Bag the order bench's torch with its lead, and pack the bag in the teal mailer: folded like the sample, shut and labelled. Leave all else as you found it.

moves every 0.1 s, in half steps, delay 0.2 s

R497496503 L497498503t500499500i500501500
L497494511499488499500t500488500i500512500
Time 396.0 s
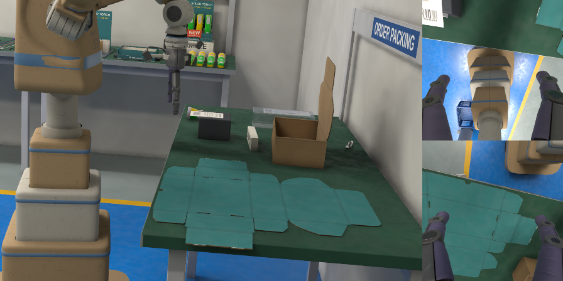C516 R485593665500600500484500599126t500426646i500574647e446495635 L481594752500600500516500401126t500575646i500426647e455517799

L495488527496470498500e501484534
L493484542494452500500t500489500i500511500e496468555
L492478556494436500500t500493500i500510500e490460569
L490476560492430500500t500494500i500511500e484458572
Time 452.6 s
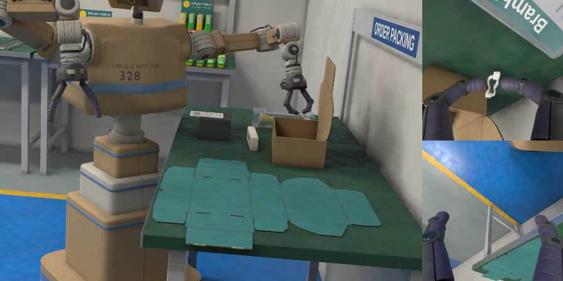C516 R415613696512598484579500561126t500426646i500574647e354544712 L593625817521593469583499555019t500519629i500483631e563567888

L452448430496494498500
L455460419492498497500t500495498i500510495
L463478412489500494500t500494498i500511494
L466490409486502491500
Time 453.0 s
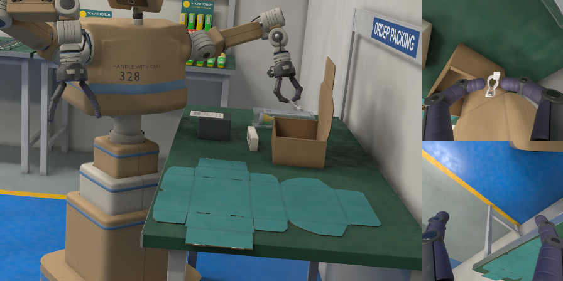C516 R415613696512598484579500561126t500426646i500574647e354544712 L581613804525592470579499562019t500519630i500483631e564552877

L466494407486502491500e499468428
L468494409485502492500e495472426
L472494422486502491500e494480435
L478496441489502494500e494488449
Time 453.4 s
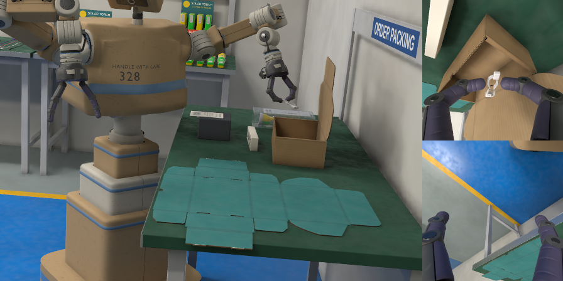C516 R415613696512598484579500561126t500426646i500574647e354544712 L574610784530588462579499562019t500519630i500483631e564544862

L487496468494502497500t500495498i500510495
L496496490t500496498i500509495
Lt500498500i500506497
hold
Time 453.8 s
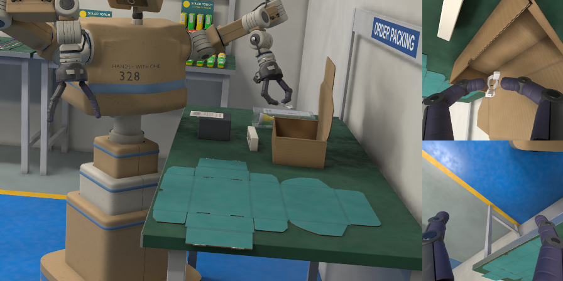C516 R415614696513598484579500561126t500426646i500574647e354544712 L570610771534583456579500561019t500519630i500483631e563540851

hold
hold
L501500504
hold
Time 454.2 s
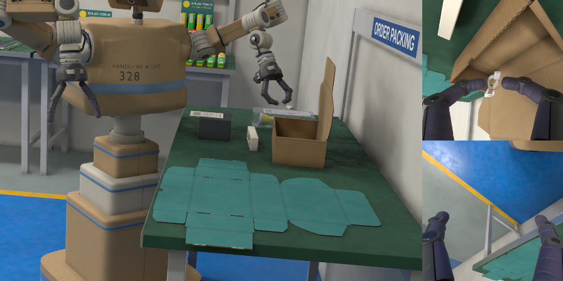C516 R415613696513598484579500561126t500426646i500574647e354544712 L570609771534583456580500561020t500520631i500483631e563540851

hold
hold
B500499502
B500496510
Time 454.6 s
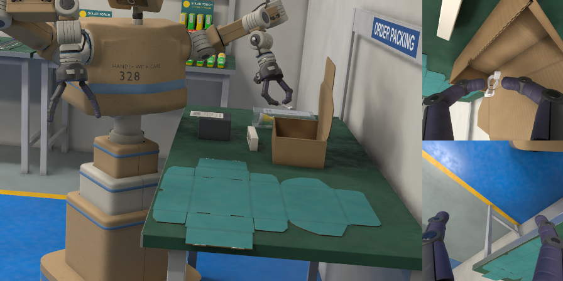C516 R415613696513598484579500561126t500426646i500574647e354544712 L570610771534583456580500561020t500520631i500483631e563540851

B499491520
B499486530
B499482540
B498478550
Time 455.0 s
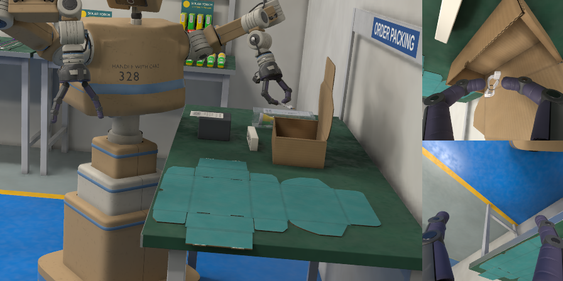C516 R418613694513598484576500564126t500426646i500574647e355544708 L570610775535583457577500564020t500520631i500483631e560540854

B498474558
B498471565
B499469571
B499467575
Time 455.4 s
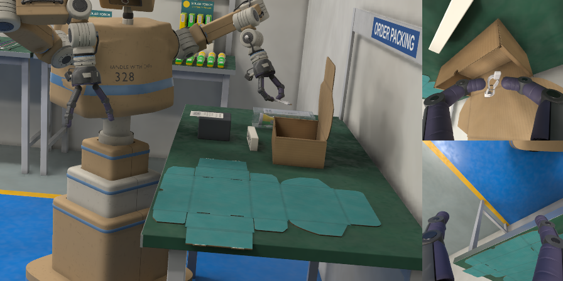C516 R429613686515598487565500576126t500426646i500574647e364544692 L567610790542583463566500575020t500520631i500483631e547540866

B498464579
B498464581
B499465579
B499465577
